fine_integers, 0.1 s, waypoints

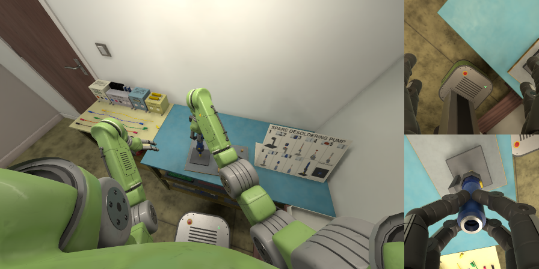R 498 85 258, 0 0 -100, -93 36 0, 1, tips 18 -9 145, 18 9 146, -18 10 145, -18 -9 146. L 371 361 232, 18 -2 -98, 60 -79 13, 126, tips 18 74 147, 18 -74 147, -18 -74 147, -18 74 147. Base. Camera 104 12 847, 57 9 -82, 15 -99 0
49808,8469,25788,-17820,25841,12,131,1843,-877,14520,1842,855,14555,-1842,983,14507,-1842,-924,14565,37078,36106,23211,28901,9796,2491,12610,1843,7401,14657,1842,-7409,14653,-1842,-7409,14653,-1842,7409,14653,0,0,0

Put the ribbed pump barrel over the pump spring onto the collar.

49791,8515,25742,-5726,30885,-36,0,1754,-215,14235,1942,-169,14116,-1742,-67,14054,-1742,120,14034,37052,36093,23154,28905,9796,2504,12610,1843,7402,14656,1842,-7410,14652,-1842,-7410,14652,-1842,7410,14652,33,12,2
